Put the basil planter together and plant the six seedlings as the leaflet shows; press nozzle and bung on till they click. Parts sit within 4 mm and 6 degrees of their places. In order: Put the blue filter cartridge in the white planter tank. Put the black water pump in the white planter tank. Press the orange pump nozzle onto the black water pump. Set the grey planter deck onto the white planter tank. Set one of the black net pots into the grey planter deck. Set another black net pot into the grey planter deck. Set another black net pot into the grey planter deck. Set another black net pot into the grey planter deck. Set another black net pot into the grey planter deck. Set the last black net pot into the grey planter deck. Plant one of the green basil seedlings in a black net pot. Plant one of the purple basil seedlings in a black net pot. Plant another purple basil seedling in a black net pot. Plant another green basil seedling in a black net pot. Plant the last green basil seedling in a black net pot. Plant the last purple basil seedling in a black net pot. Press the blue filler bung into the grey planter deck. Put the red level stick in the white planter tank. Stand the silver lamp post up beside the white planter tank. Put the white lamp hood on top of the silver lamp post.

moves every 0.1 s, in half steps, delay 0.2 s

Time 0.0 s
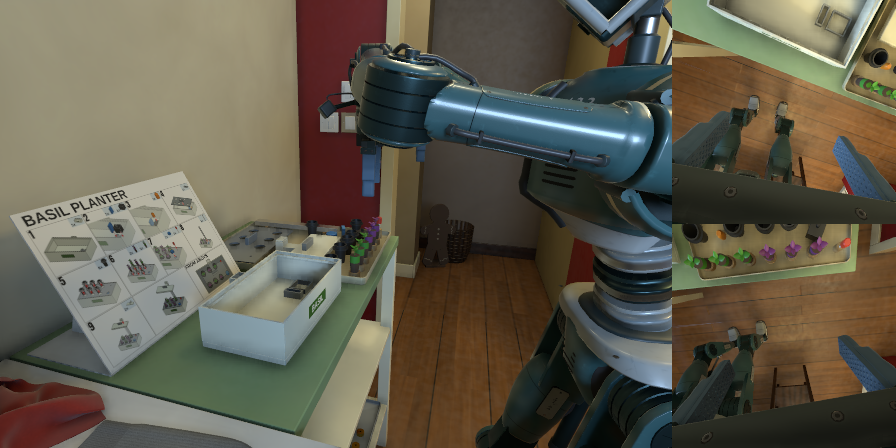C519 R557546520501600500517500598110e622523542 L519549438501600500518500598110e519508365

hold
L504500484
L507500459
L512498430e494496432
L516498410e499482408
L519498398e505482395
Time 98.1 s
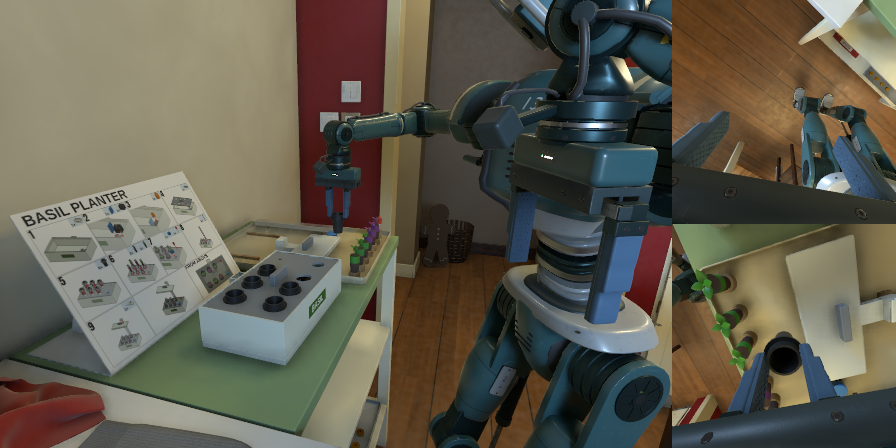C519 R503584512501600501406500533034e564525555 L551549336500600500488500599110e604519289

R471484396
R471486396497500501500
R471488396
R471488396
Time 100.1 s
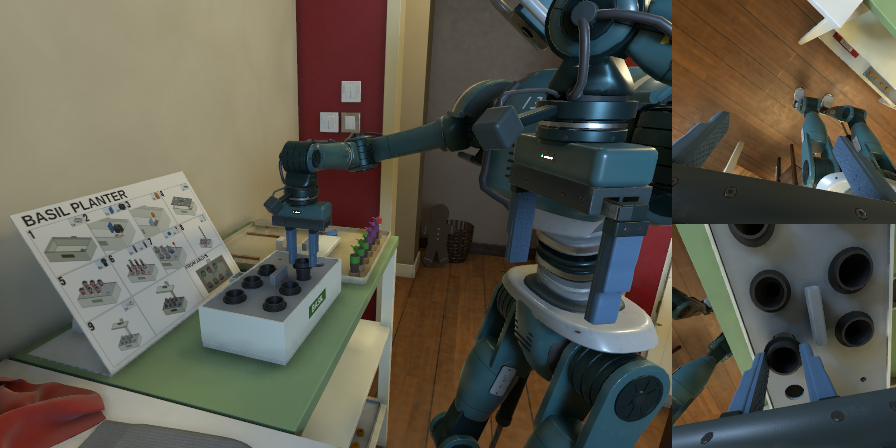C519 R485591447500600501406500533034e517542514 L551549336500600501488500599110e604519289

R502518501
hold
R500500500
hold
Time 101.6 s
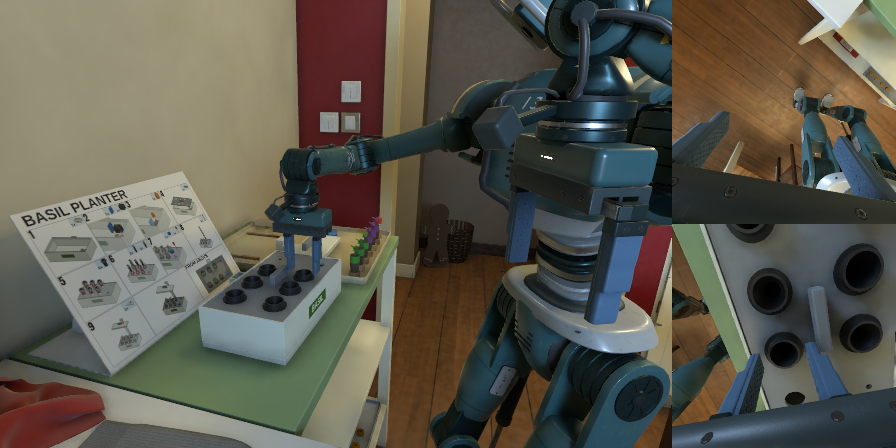C519 R485592447500600501405500532046e518544514 L551549336500600501488500599110e604519289

R552482575498498499494
R557494579
R557498582501498498500
R559502583501498498500
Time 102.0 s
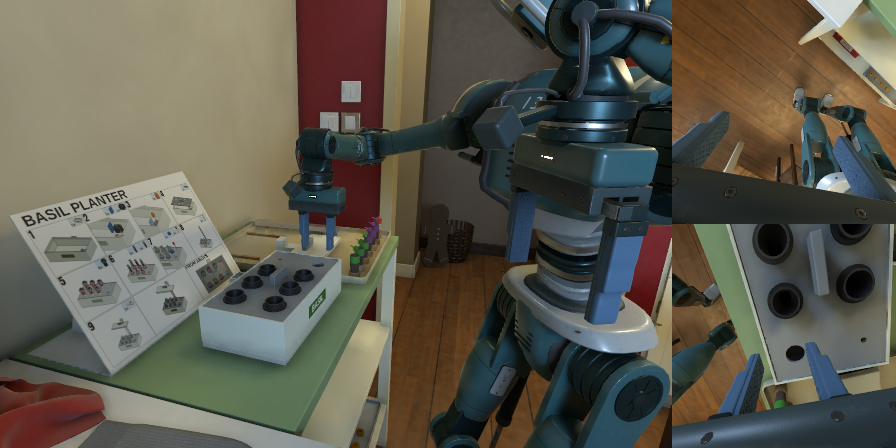C519 R494585459500600500405500532045e525540527 L551549336500600501488499599110e604519289

R557508582
R555518579500498500500
R549528571
R535536551501498498500
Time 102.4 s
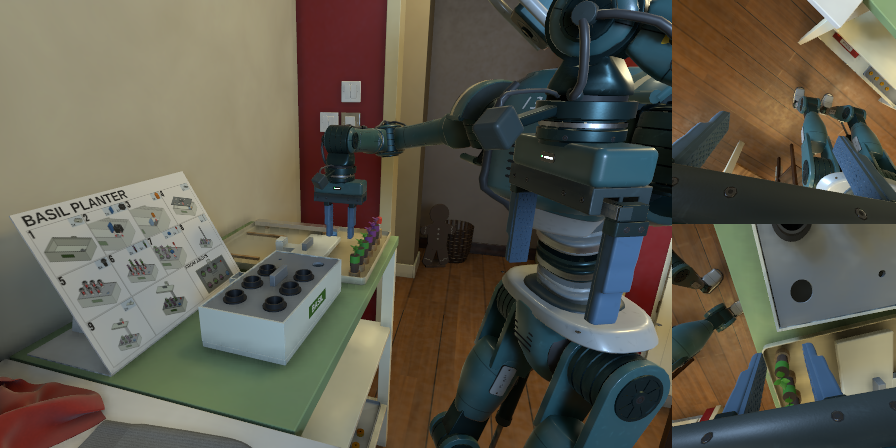C519 R508586479500600500405500530040e546535546 L551549336500600501488499599110e604519289

R520536528
R508524511
hold
R500502500
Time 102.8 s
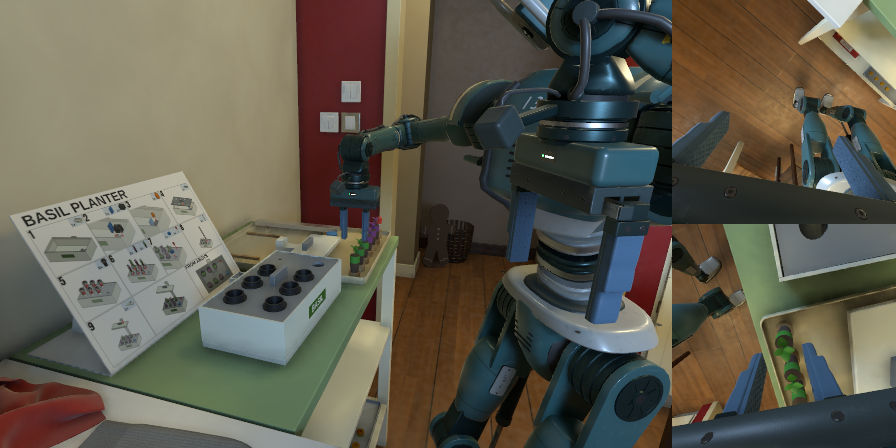C519 R514592487501600500404501529040e554533551 L552549336500600501488499599110e604519289

hold
R500502500
R500512500
R500524500499498502500
R498538499
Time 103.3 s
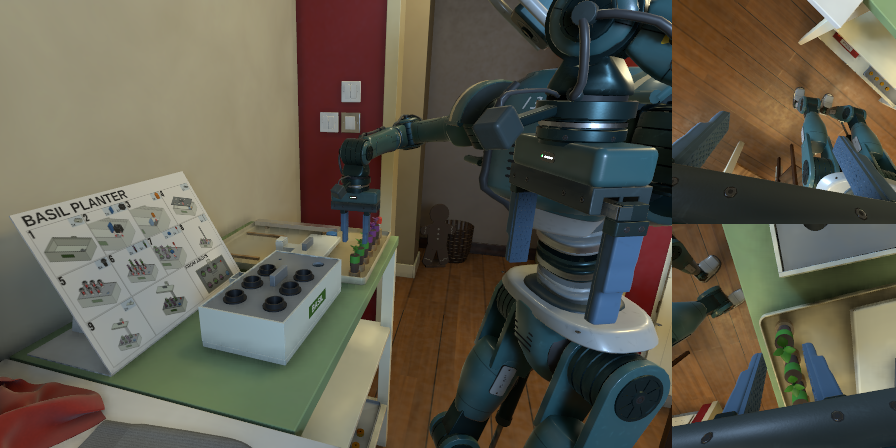C519 R514593488501600500404501529040e554533551 L551549336500600501488500599110e604519289

R500546500
R500540500
R499530502
R500516500
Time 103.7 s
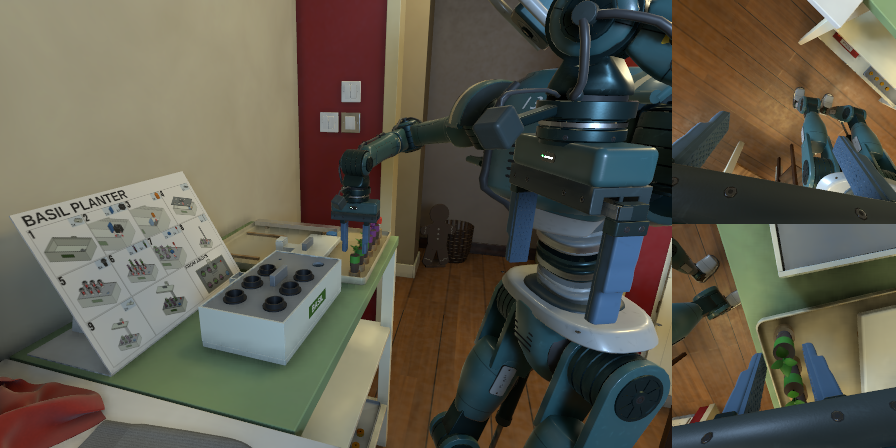C519 R514601488500600499404501528040e554535551 L551549336500600501488500599110e604519289

hold
hold
R500500500500500500482
hold
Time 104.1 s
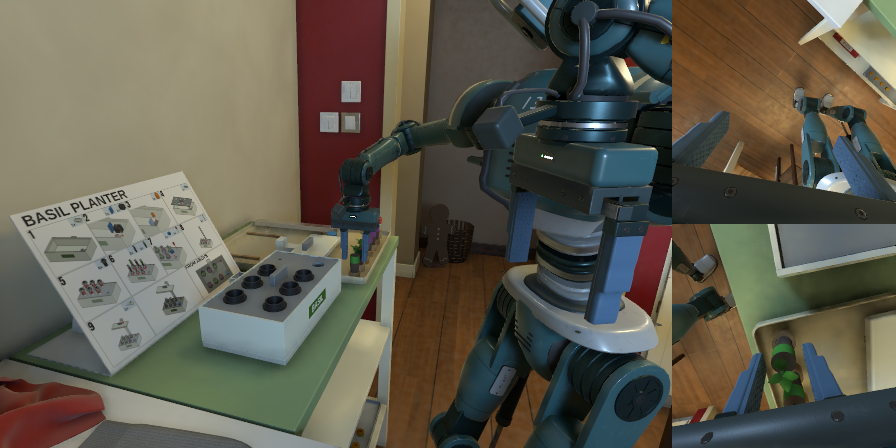C519 R514605488500600499404500528040e554536551 L551549336500600501488500599110e604519289

hold
hold
hold
hold
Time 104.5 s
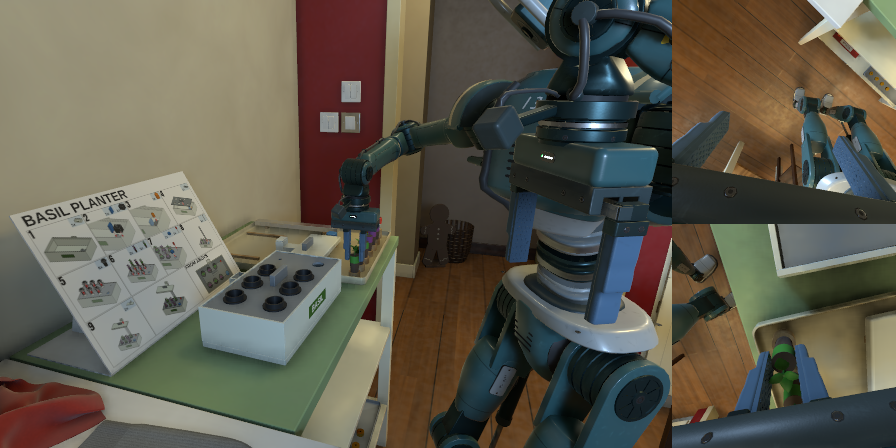C519 R514605488500600499404500528024e554536551 L551549336500600501488500599110e604519289

R500484500
R500466500
R498450499
R496438496e492480498
R484424483500502500500e477484493
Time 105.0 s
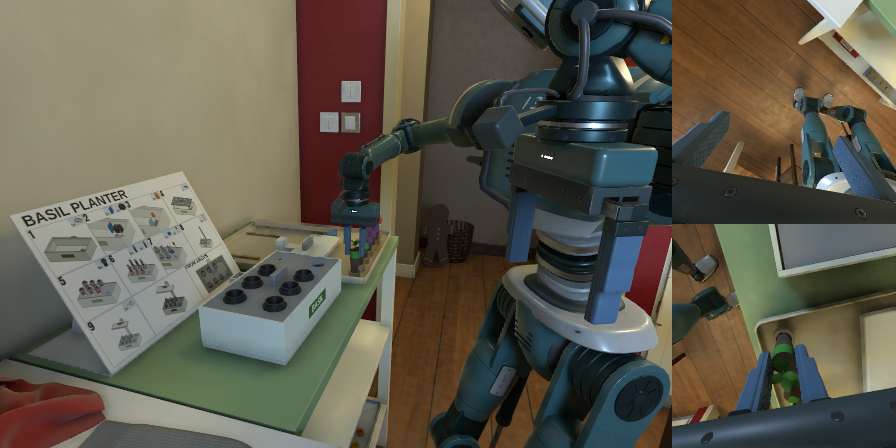C519 R514600488500600499404500528024e554535551 L551549336500600501488500599110e604519289

R471414468e456496480
R455422451e431504464
R442438438501502498500
R435458428
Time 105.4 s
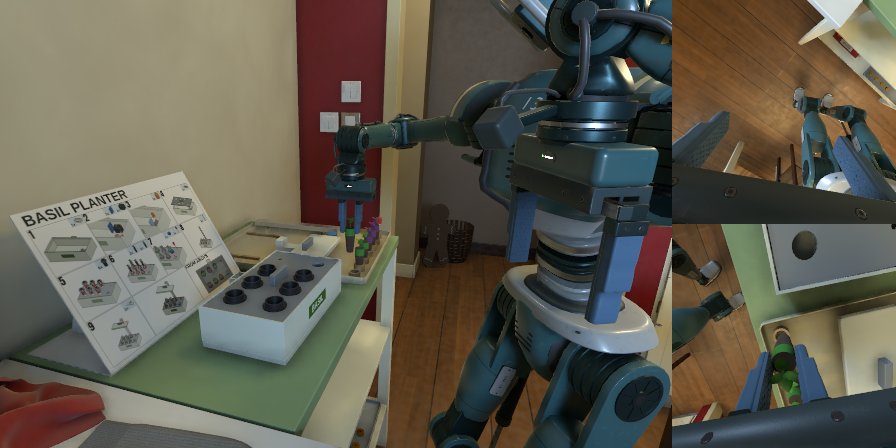C519 R510583483500600499404500529024e550532549 L552549336500600500488500599110e604519289

R431470423
R427482421
R426490421500502500500
R426496419
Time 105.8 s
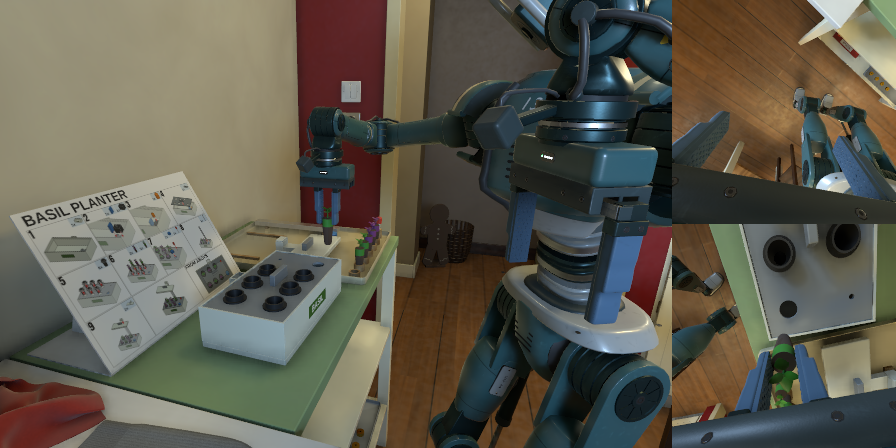C519 R494574466501600500405500530024e527535531 L551549336500600500488500599110e604519289

R427498421
R427502421
R426504421501502503500
R426506421
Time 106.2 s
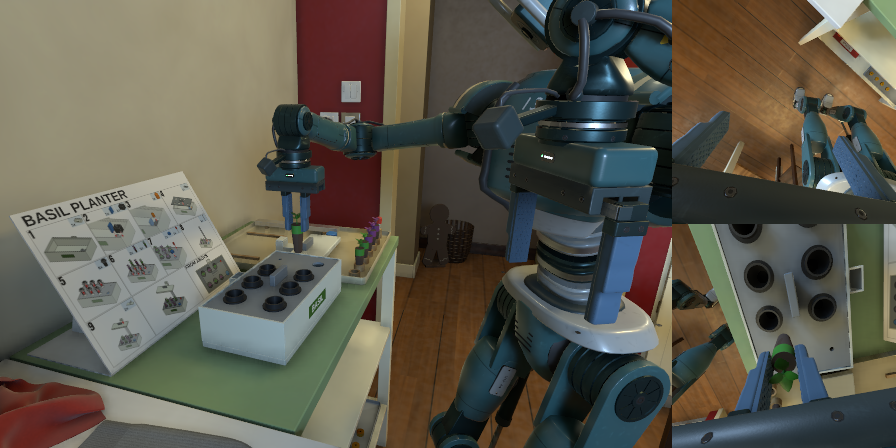C519 R480573451501600501405501531024e517535517 L551549336500600500488500599110e604519289

R426508421499502502500
R425514422
R431520428
R448528447501500503500
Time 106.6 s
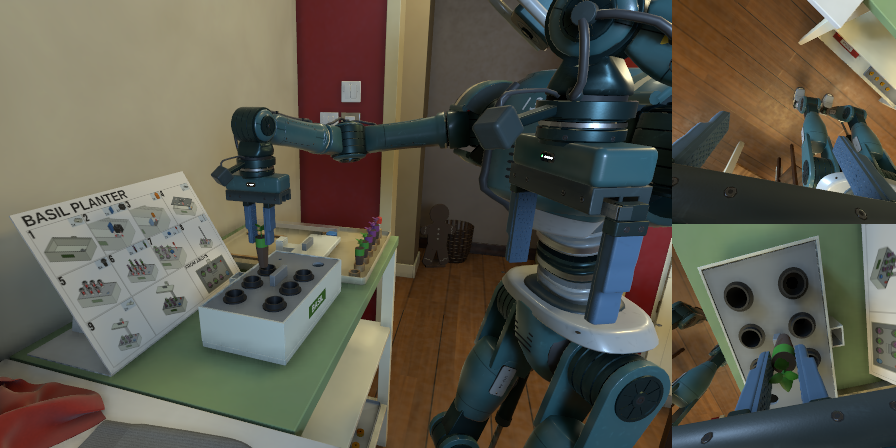C519 R462575431501600501405501532024e508533489 L551549336500600500488500599110e604519289

R467532468
R482524487
hold
hold
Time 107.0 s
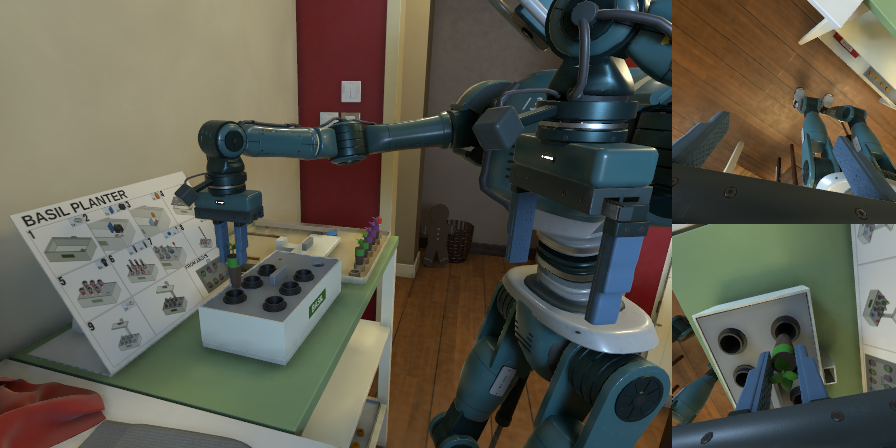C519 R455580423501600501405500532024e507532476 L551549336500600500488500599110e604519289

hold
hold
R498512499499502502500
R499524497
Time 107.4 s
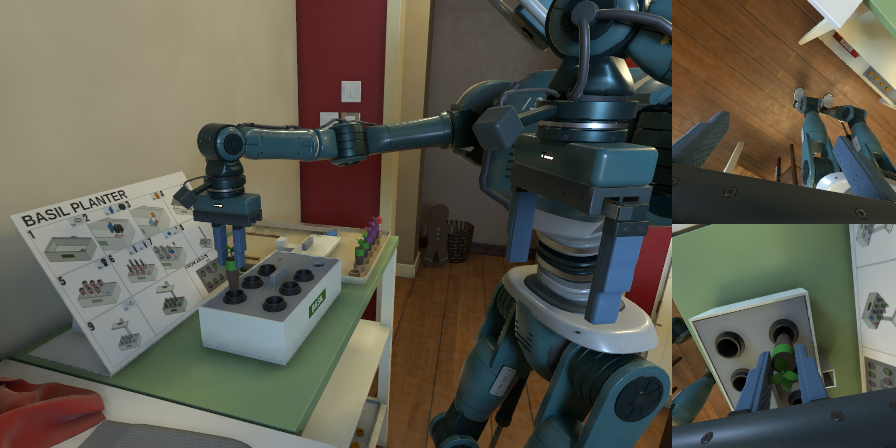C519 R455580423500600501405500532024e507532476 L551549336500600501488500599110e604519289

R499534497
R498536499e503510499
R500540500
R499538502
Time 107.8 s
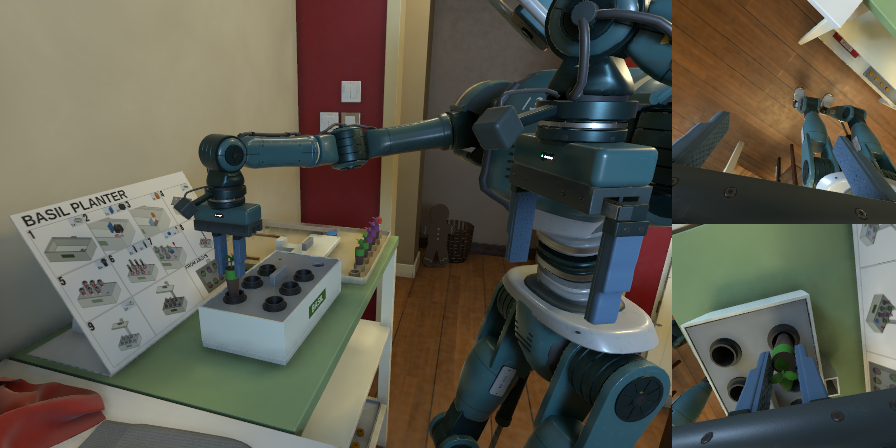C519 R454586423499600501406499533024e508534475 L551549336500600501488500599110e604519289

R500532500
R500522500
R500512500
R500504500
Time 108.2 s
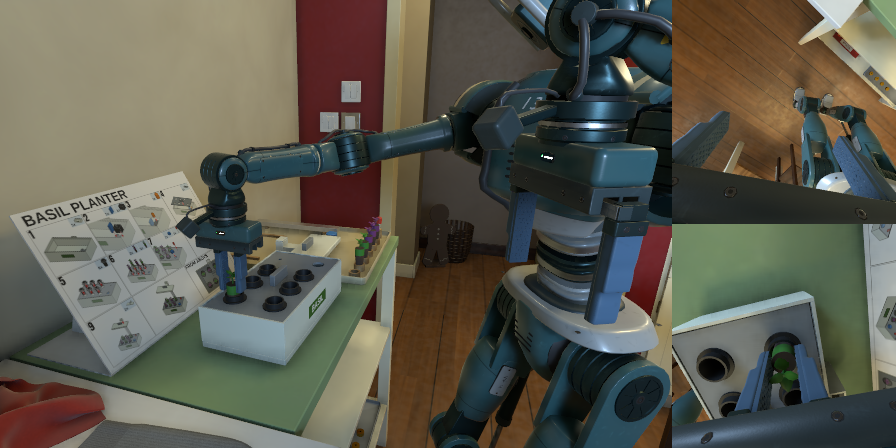C519 R454593423499600501406499533024e508537475 L551549336500600500488500599110e604519289

hold
hold
R500500500500500500511
hold
hold
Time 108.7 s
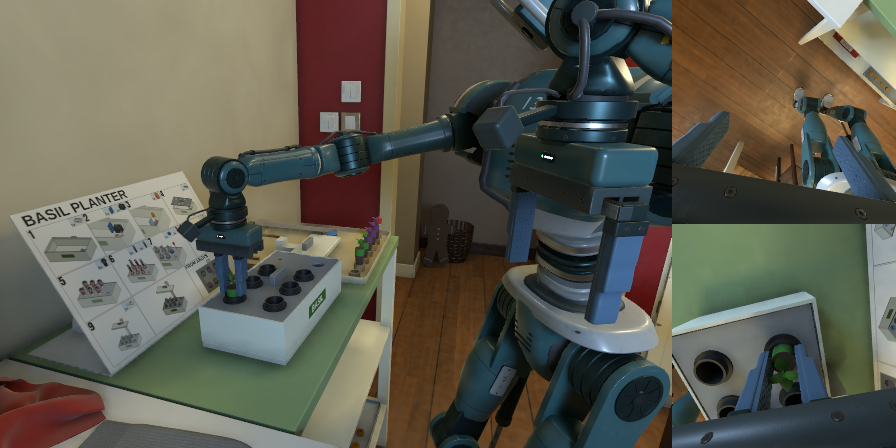C519 R454594423499600501406499533025e508538475 L551549336500600501488500599110e604519289

hold
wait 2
R500474500
R501450503
R508438511
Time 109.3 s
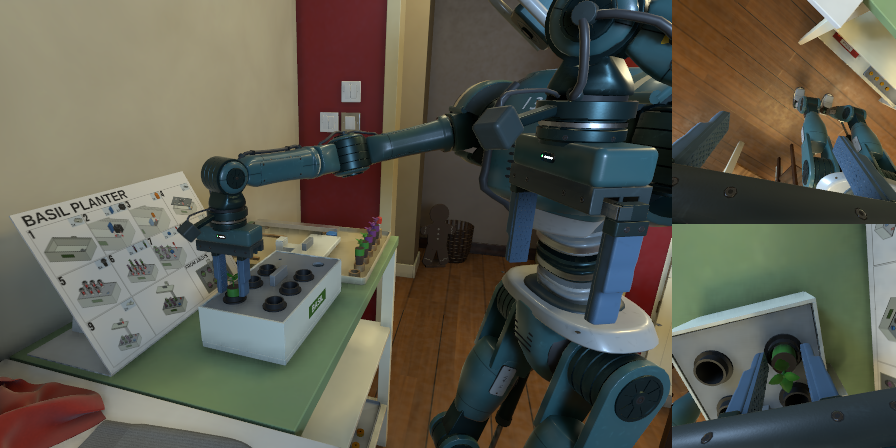C519 R454592423499600501406499533035e508537475 L551549336500600501488500599110e604519289

R517444524
R535462551498500499500
R555482579498500499504e511506613
R564496592
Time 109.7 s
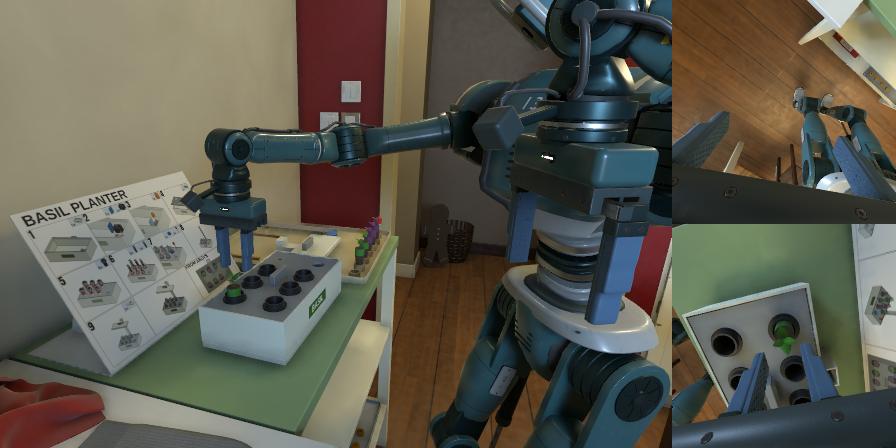C519 R457581426499600501406499533035e507534480 L551549336500600501488499599110e604519289

R566498593501498498500
R566500593
R566500593
R566502593
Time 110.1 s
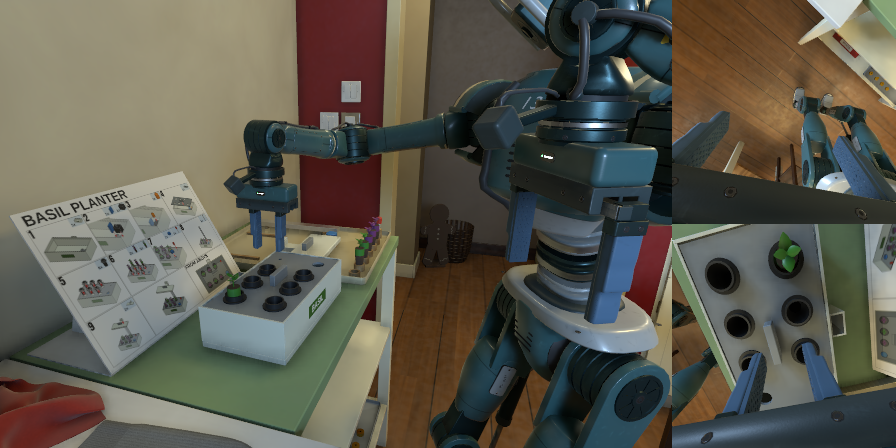C519 R470580445499600500405499532039e512536504 L551549336500600501488499599110e604519289

R566502593498498499500
R566502593
R566500593501498498500
R564500592
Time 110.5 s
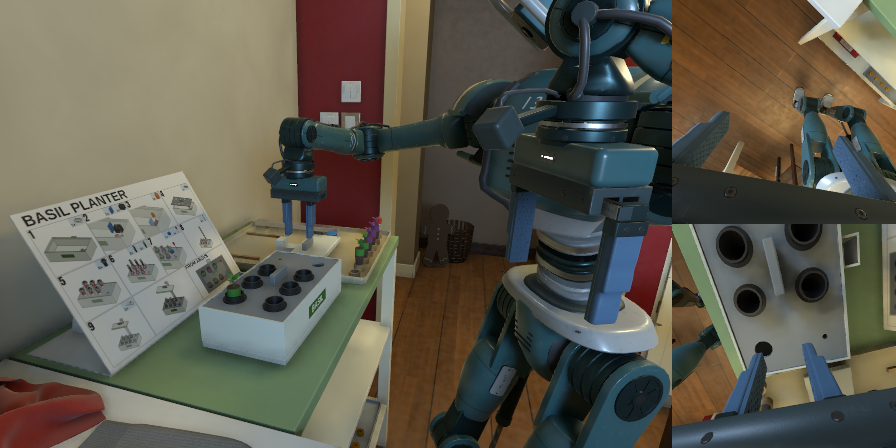C519 R486580468499600499405499531039e527537531 L551549336500600501488499599110e604519289

R566502593
R566502593501498498500
R566502593
R563502589
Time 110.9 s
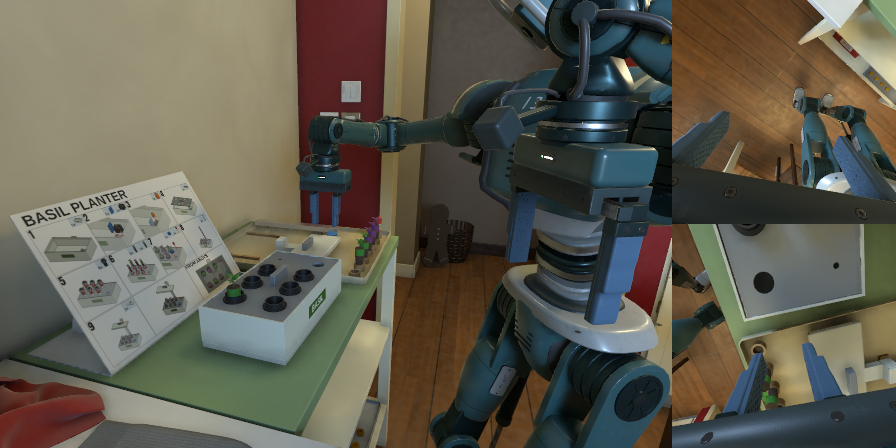C519 R498580485499600500405500531039e540534543 L551549336500600501488499599110e604519289

R564506592
R564510592500498500500
R564516592
R561528588501498498500e603452509
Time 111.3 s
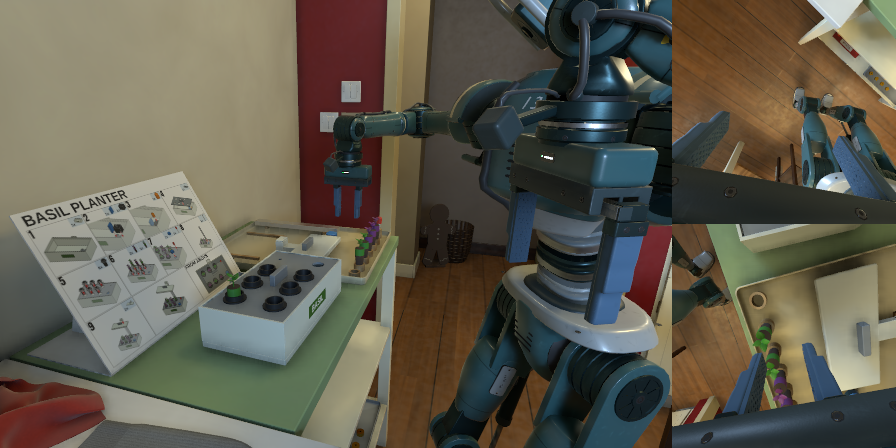C519 R511581505500600500405500530039e563525555 L551549336500600501488499599110e604519289

R557540579
R538546554
R522546533
R509528513
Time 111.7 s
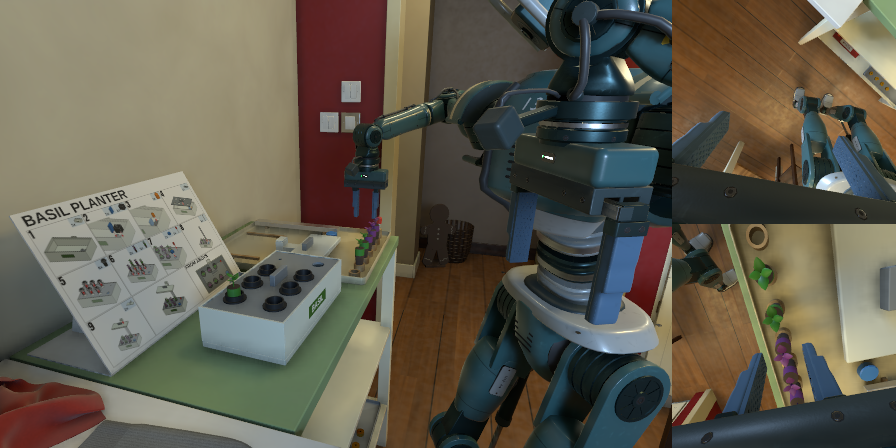C519 R524588522500600499404501529039e585514558 L551549336500600501488499599110e604520289

hold
R500500500
hold
hold
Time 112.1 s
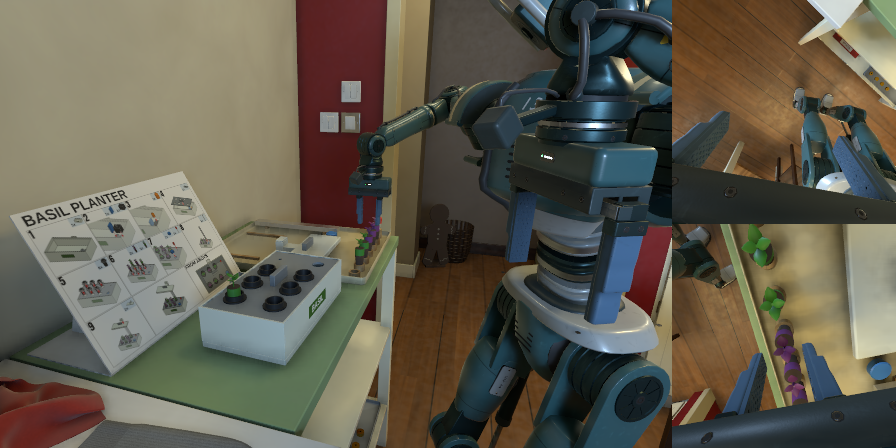C519 R526593525501600499404501529039e588512557 L551549336500600501488500599110e604519289

hold
R500512500
R500524500500498500500
R500538500
R500546500
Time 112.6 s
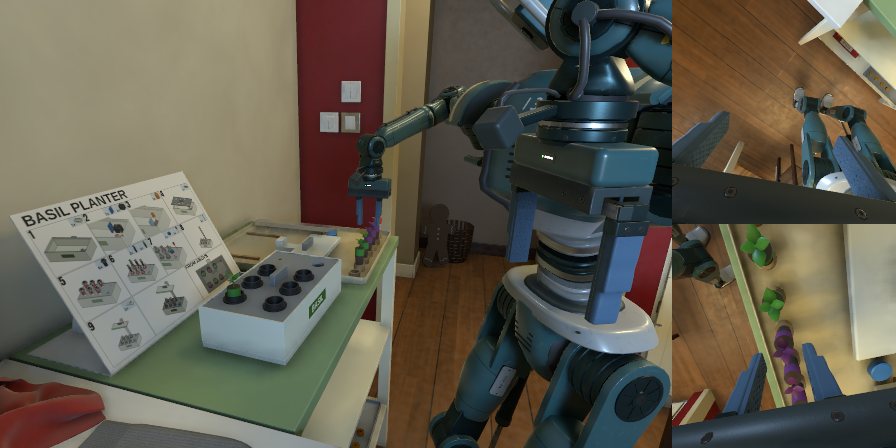C519 R526595525501600499404501529039e588512557 L551549336500600501488500599110e604519289

R500542500
R500530500
R500516500
hold
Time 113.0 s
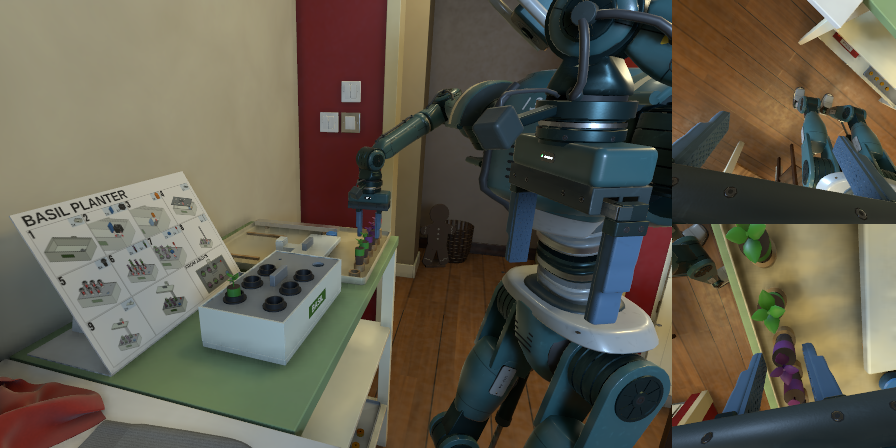C519 R525604525501600499404501528039e583515558 L551549336500600501488500599110e604519289

hold
R500500500500500500482
hold
hold
hold
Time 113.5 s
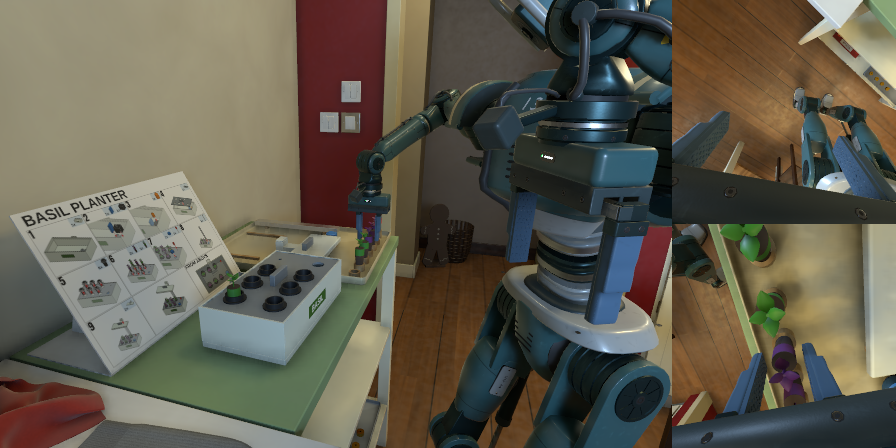C519 R526605525501600499404501528034e583515558 L551549336500600501488500599110e604519289

hold
hold
R500484500
R500466500
R500450500
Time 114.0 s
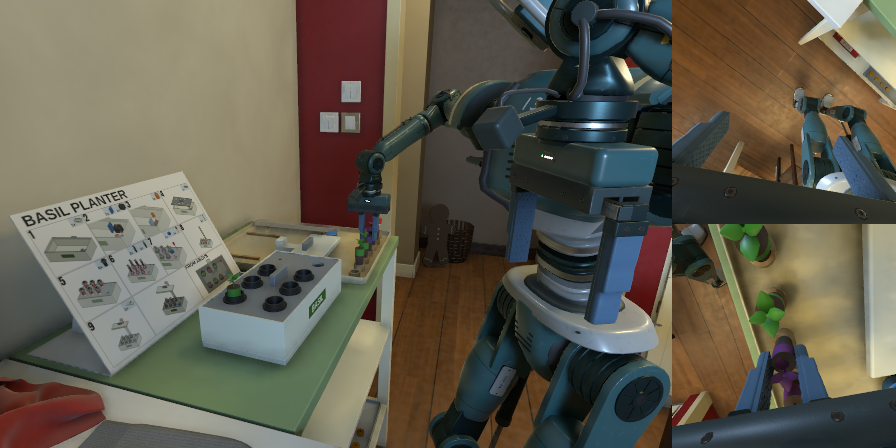C519 R526605525501600499404501528024e583515558 L551549336500600501488500599110e604519289

R498438499
R491418496500502500500
R479406488
R458422472
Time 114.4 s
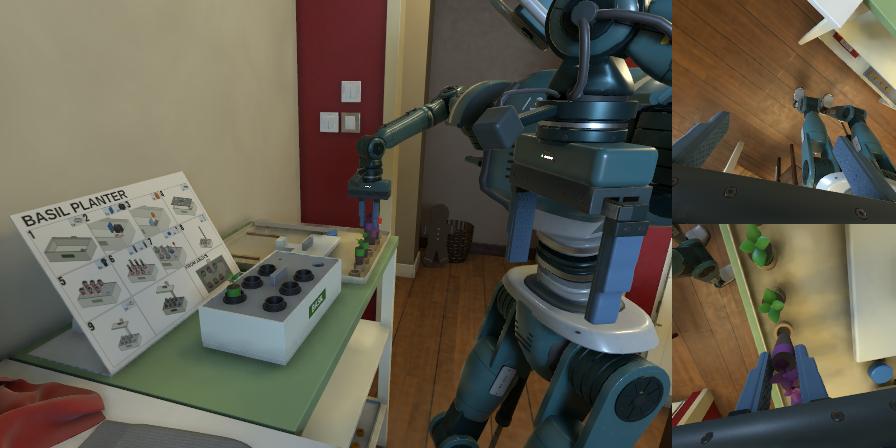C519 R525593525501600499404501528024e587512557 L551549336500600500488500599110e604519289

R435446455
R428474433500502500500
R435492414
R443500403
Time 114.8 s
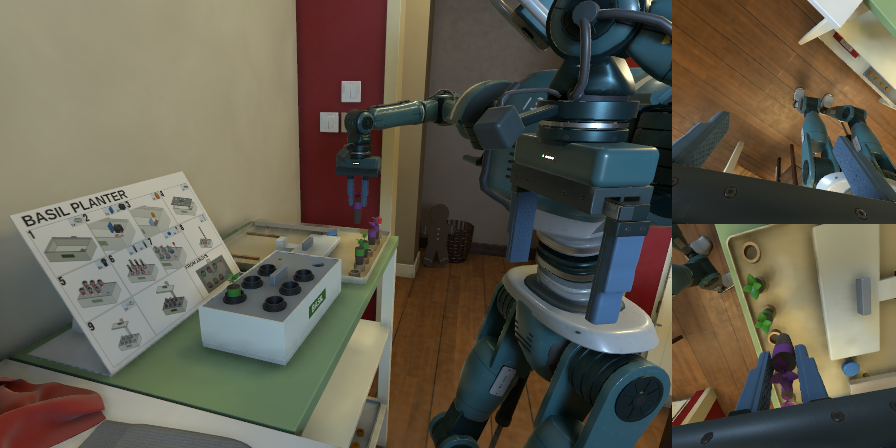C519 R515578518500600500404500529024e581516558 L551549336500600500488500599110e604519289

R451502402e388546465
R454502399500502500500e393540456
R457500398e397536447
R460502395e404534441
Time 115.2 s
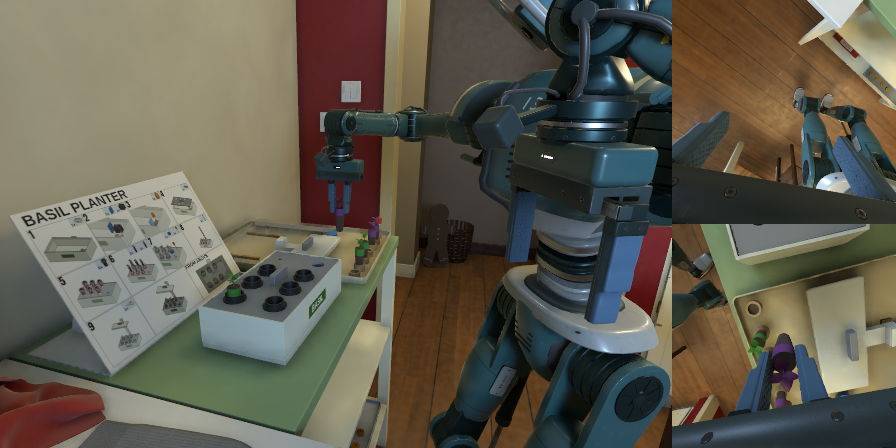C519 R503577497500600501405500530024e557528553 L551549336500600500488500599110e604519289

R461500398e409522432
R464500397498502499500e416520427
R462500396
R463502395
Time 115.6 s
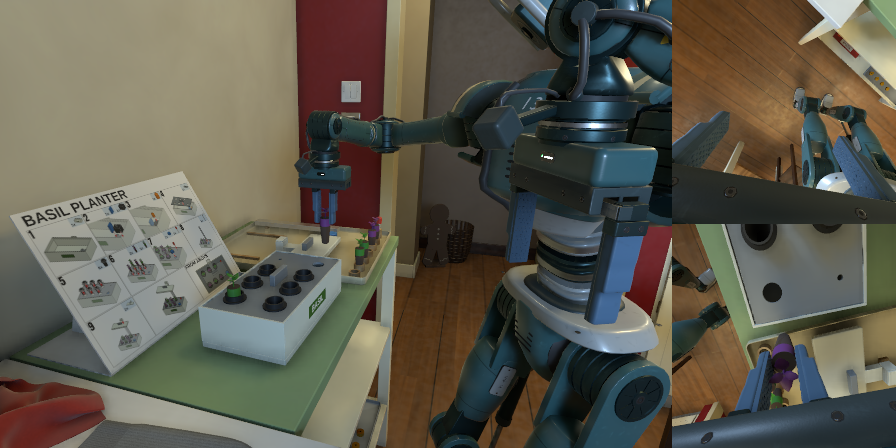C519 R495577475500600501405500531024e536534540 L551549336500600500488500599110e604519289

R464500397
R465500395
R465500395500502500500
R464500397
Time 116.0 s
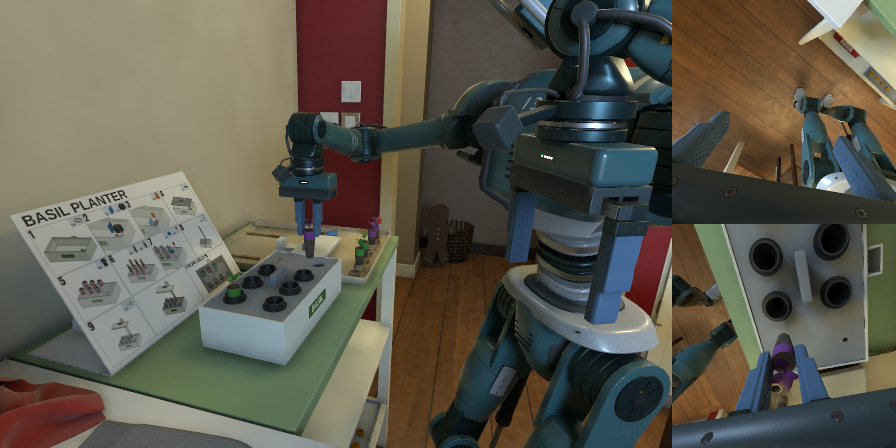C519 R487577453501600501405501532024e520538522 L551549336500600500488500599110e604519289

R464502397
R463504399
R466506403499500502500
R473512424
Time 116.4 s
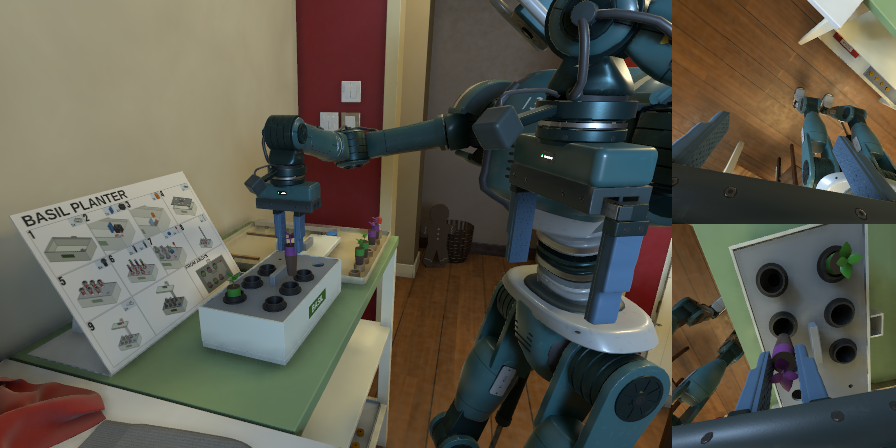C519 R479578428501600501405501532024e509537494 L551549336500600500488500599110e604519289

R483516449
R489512477
hold
hold
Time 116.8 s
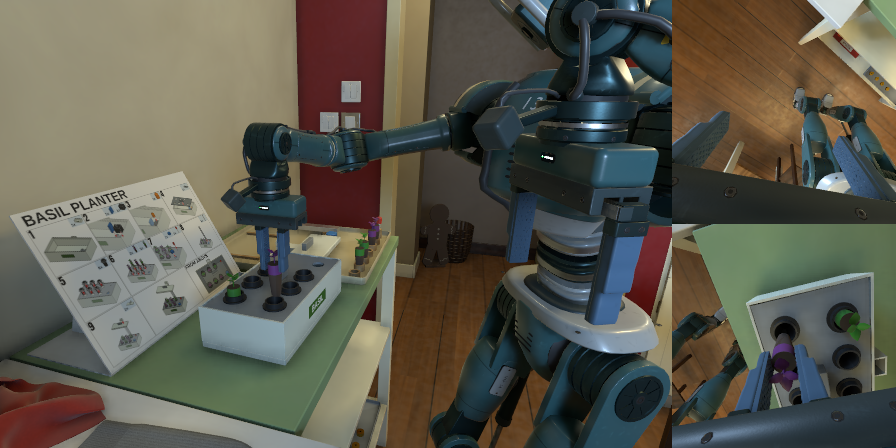C519 R475580416500600501405500532024e508537483 L551549336500600500488500599110e604519289

hold
R500500500
R500502500
R500510500
R500522500
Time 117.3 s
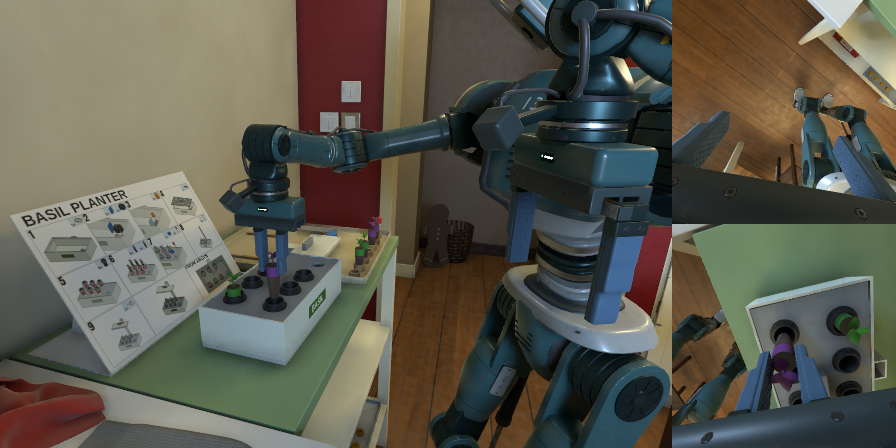C519 R474580416500600501405500532024e508537482 L551549336500600501488500599110e604519289

R500532500e503510504
R498538499499502502500e503512504
R499540502e502514501
R500540500500500500500
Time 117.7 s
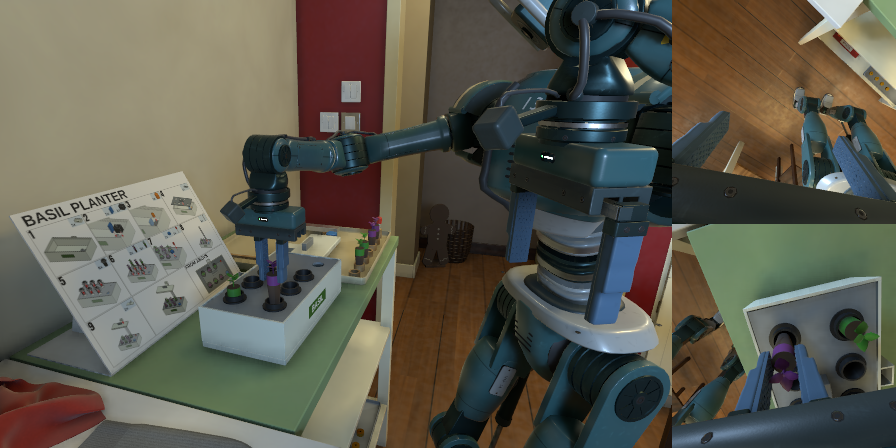C519 R474585416500600501405500533024e508539482 L551549336500600501488500599110e604519289

R500532500
R500524500
R500512500
R500504500
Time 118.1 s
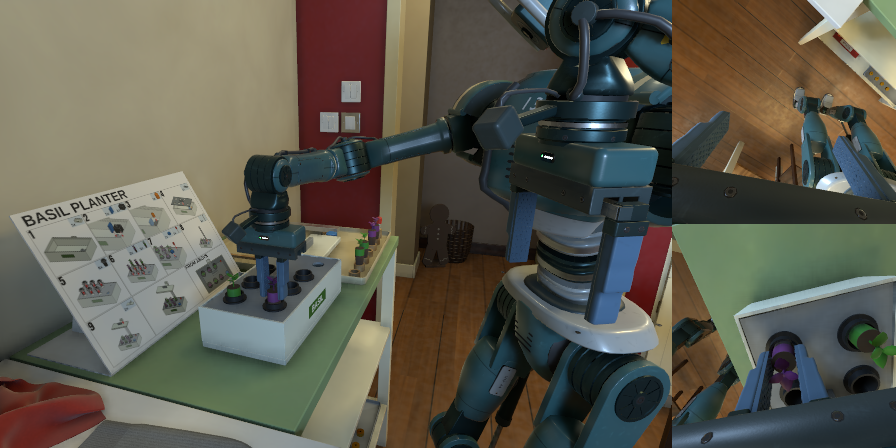C519 R474593416500600501406500533024e509542482 L551549336500600501488500599110e604519289

hold
hold
R500500500500500500511
hold
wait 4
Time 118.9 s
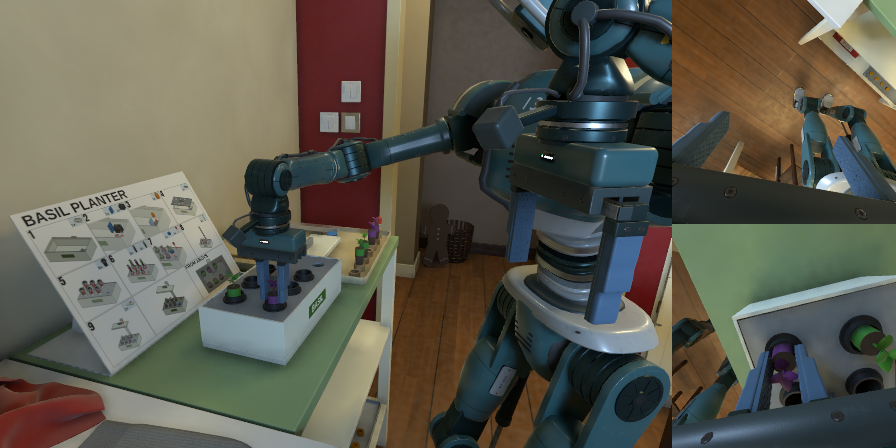C519 R474594416500600501406499533025e509543482 L551549336500600501488500599110e604519289

hold
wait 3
R500474500
R502450501
R504438509
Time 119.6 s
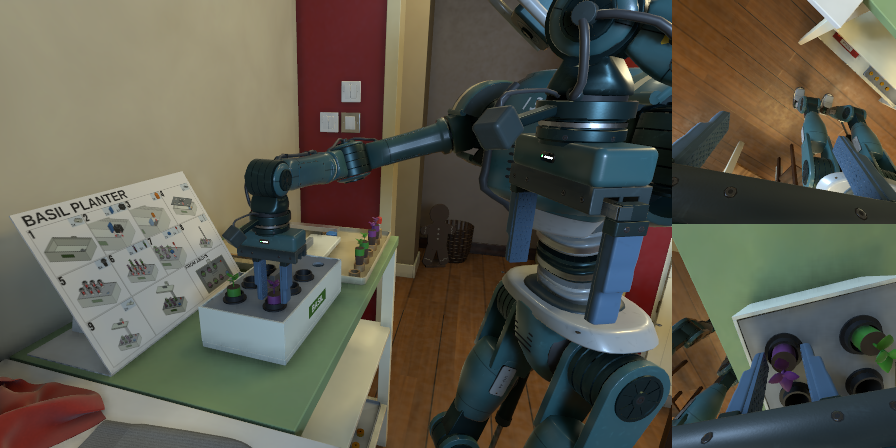C519 R474594416500600501406500533035e509543482 L551549336500600501488500599110e604519289

R510444525
R523460556
R539484584500500500504
R545496598
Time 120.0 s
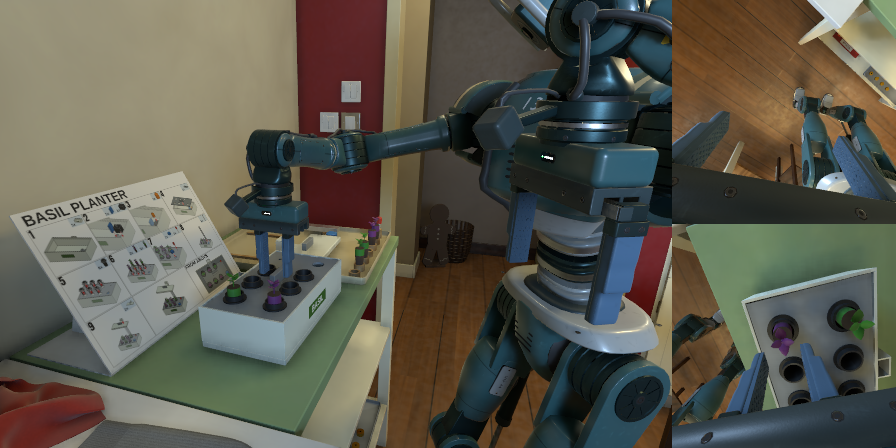C519 R476581420499600501406499533035e508538485 L551549336500600501488499599110e604519289

R546498601501498498500e531500605
R547500599
R547500599
R548502602
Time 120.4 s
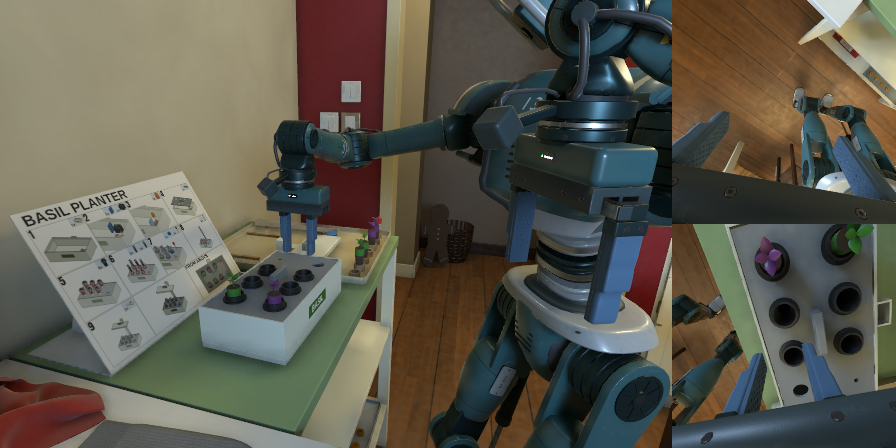C519 R485580441499600501405499532039e513539506 L551549336500600501488499599110e604519289

R546500601500498500500
R548502602
R546502601
R546502601
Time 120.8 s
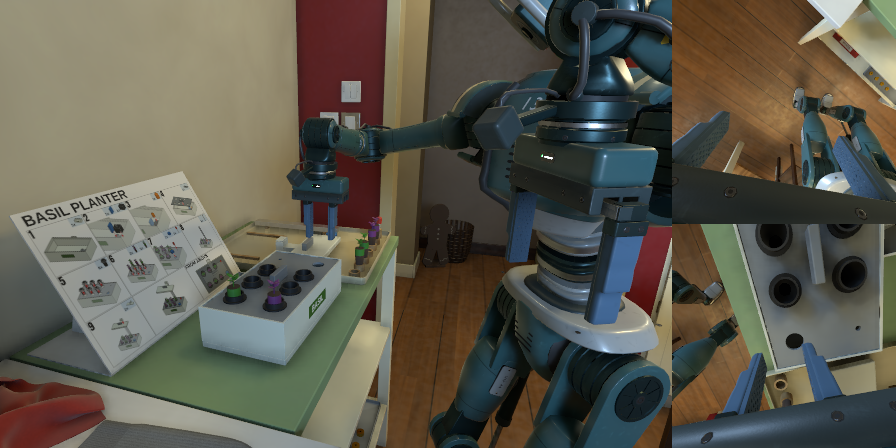C519 R495580462499600500405499531039e524539527 L551549336500600501488499599110e604519289

R546500601501498498500
R546500601
R546500601
R546500601
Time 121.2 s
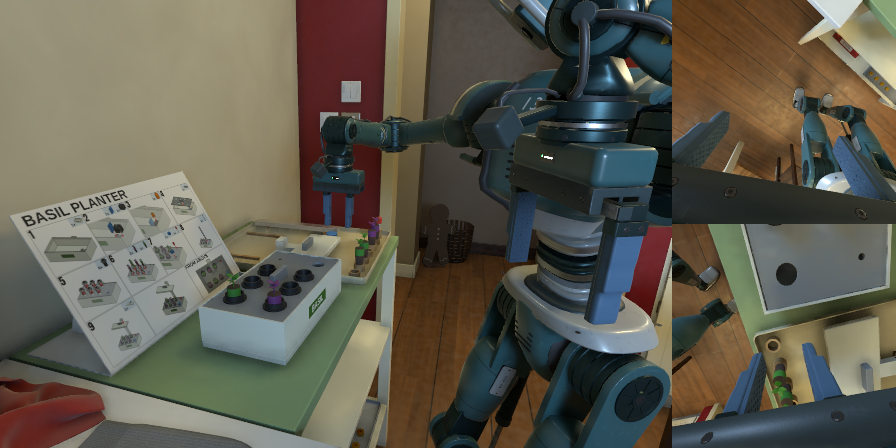C519 R505580483500600500405500531039e542534545 L551549336500600501488499599110e604519289

R547500599500498500500
R547504599
R546506601
R544510600501498498500e597448503
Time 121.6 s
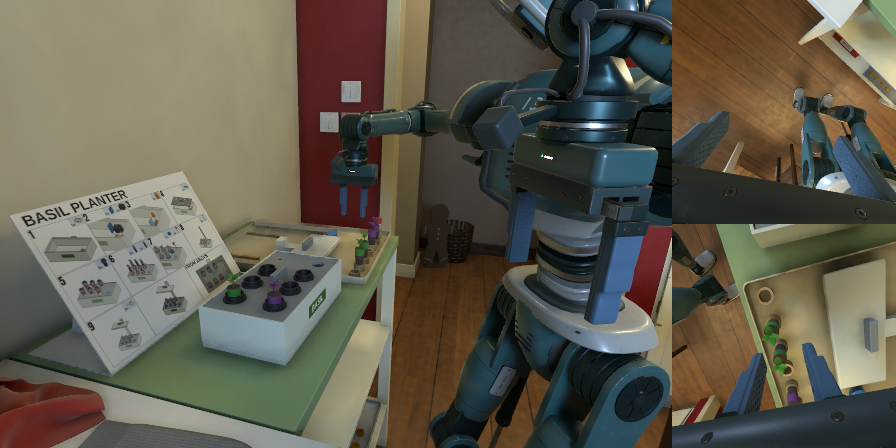C519 R515581505500600499405500530039e566524556 L551549336500600501488499599110e604519289

R545516598e589456495
R544528596
R541540588
R527546563
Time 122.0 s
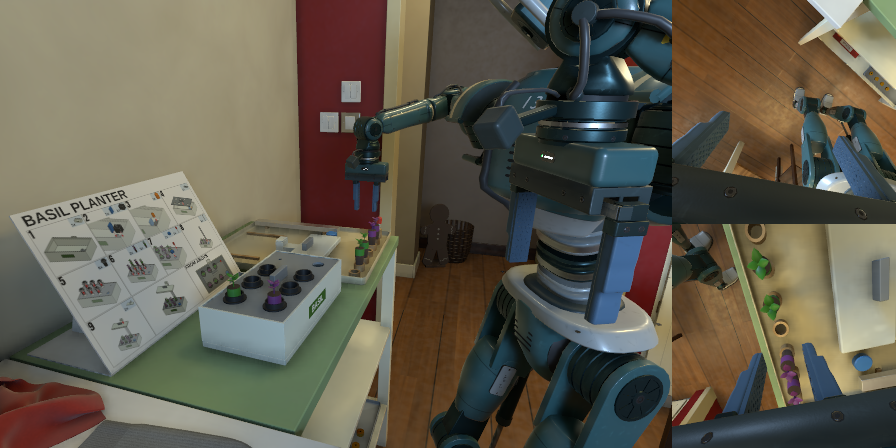C519 R524584526500600499404501529039e588512557 L551549336500600501488500599110e604519289

R514546534
R505528512
R501510503
hold
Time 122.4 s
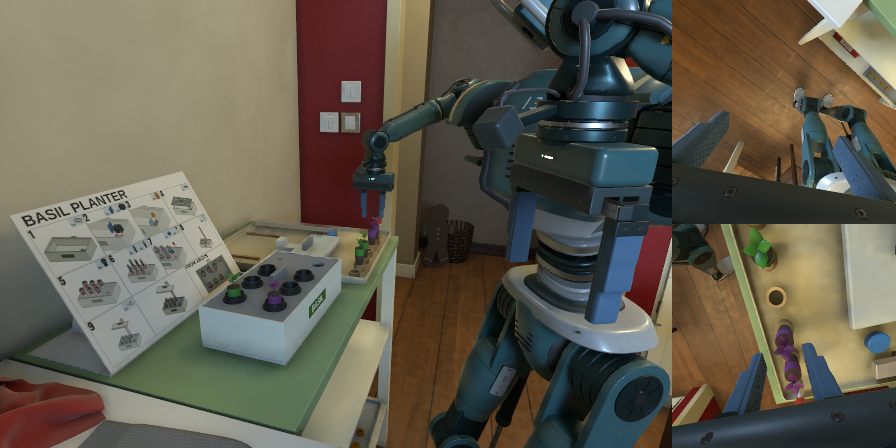C519 R529593537501600499404501529039e595507556 L551549336500600501488500599110e604519289

hold
R498510499500498500500
R499524497
R501538498
R500546500
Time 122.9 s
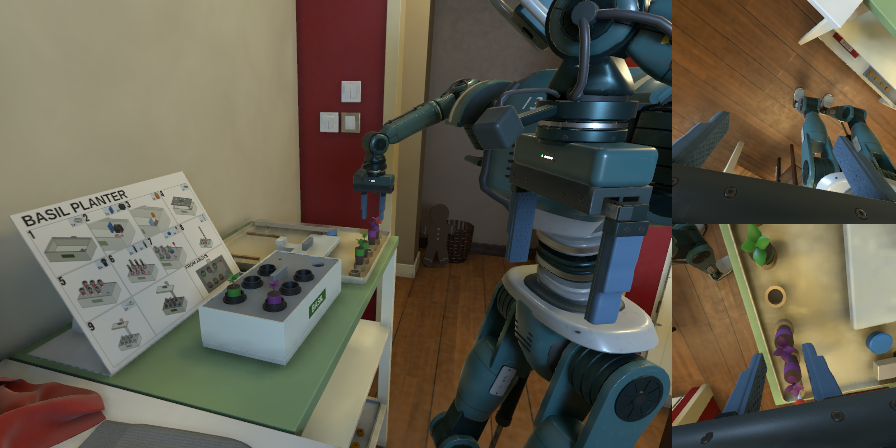C519 R529594537501600499404501529039e595508556 L551549336500600501488500599110e604519289

R499542502
R500532500
hold
R500504500
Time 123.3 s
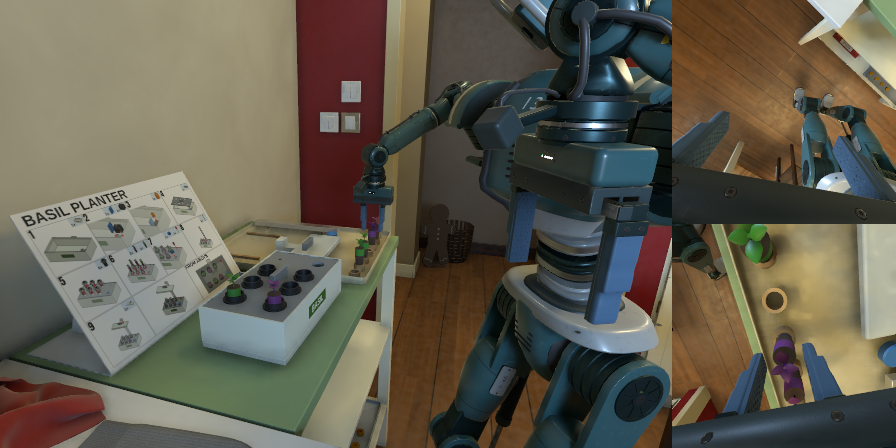C519 R529603537501600499404501528039e591510557 L551549336500600501488500599110e604519289

R500500500
R500500500500500500482
hold
hold
